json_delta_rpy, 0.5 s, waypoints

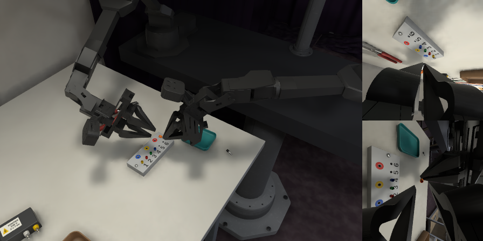R 504 -165 902, -32 81 -49, -29 41 87, 23. L 480 -130 889, 41 -56 -71, 82 57 3, 3. Camera 846 181 1433, -57 -41 -71, -58 82 -1

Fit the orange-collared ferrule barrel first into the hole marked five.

{"right": {"position": {"x": -1.1, "y": 1.7, "z": -6.0}, "rotation": {"roll": -0.1, "pitch": -0.1, "yaw": 0.0}, "grip": 0.31}, "left": {"position": {"x": -0.6, "y": 0.7, "z": -0.1}, "rotation": {"roll": 0.3, "pitch": 0.2, "yaw": -0.2}, "grip": 0.00}}
